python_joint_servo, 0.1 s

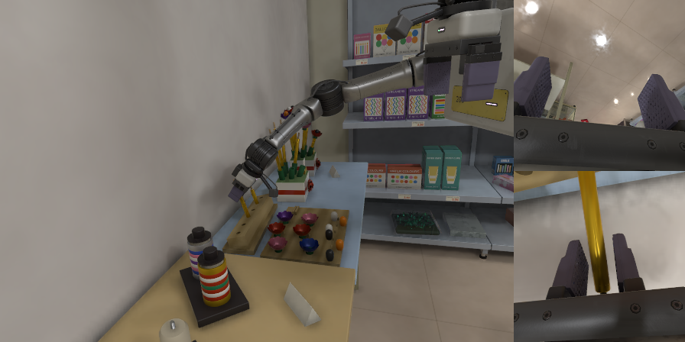R joints 80 16 -109 57 53 -55 -98, 739 -166 136, 56 -21 -80, 33 94 -2, 29. L joints 112 73 -83 130 113 -106 61, 342 327 466, 0 0 -100, 0 -100 0, 94. Torso joints 403. Base. Camera 644 832 525, 2 -95 -30, -100 1 -9
right.servo_j([1.389, 0.273, -1.908, 0.996, 0.917, -0.962, -1.707])
right.gripper.move(0.029)
left.servo_j([1.951, 1.276, -1.456, 2.276, 1.978, -1.854, 1.066])
left.gripper.move(0.094)
torso.move(0.403)
base.move(0.000, 0.000, 0.000)

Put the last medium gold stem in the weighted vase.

pass
